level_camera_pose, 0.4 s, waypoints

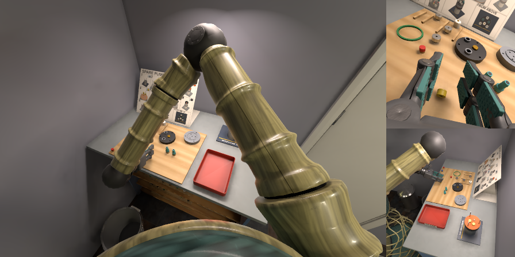R -227 566 455, 13 49 86, 99 -1 -14, 36. Base. Head -13 43. Camera 1520, 0 68 73, 100 0 0
R443642364513549586599499486036 B500500500 E500500

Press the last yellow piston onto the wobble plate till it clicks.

R443644366507591541599499486036
